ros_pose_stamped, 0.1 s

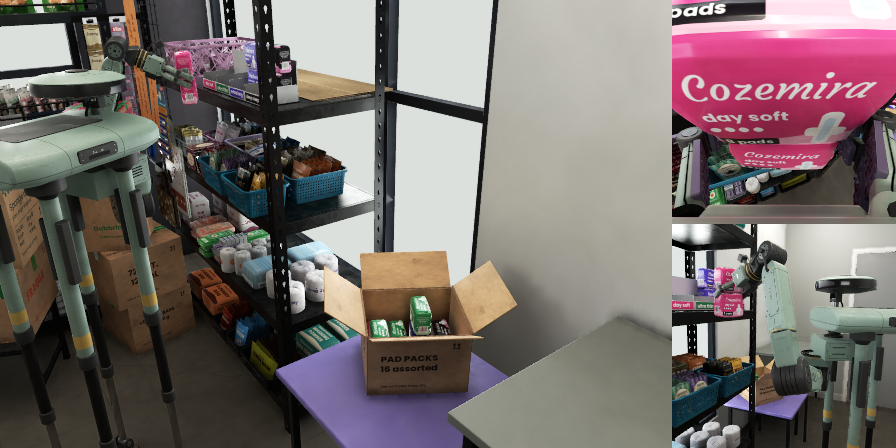R 583 28 1345, 58 -67 -46, -76 -65 0, 87. Base. Camera -920 -1337 1641, 81 43 -40, 46 -89 -2
pose: {position: {x: 0.5827, y: 0.0275, z: 1.3445}, orientation: {x: 0.778, y: -0.356, z: 0.470, w: 0.218}}
gripper: {position: 0.0867}
base: {forward: 0.0000, left: 0.0000, turn_left: 0.000}

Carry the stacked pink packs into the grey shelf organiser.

pose: {position: {x: 0.6136, y: 0.0652, z: 1.3755}, orientation: {x: 0.803, y: -0.294, z: 0.486, w: 0.181}}
gripper: {position: 0.0854}
base: {forward: 0.0000, left: -0.0001, turn_left: 0.000}
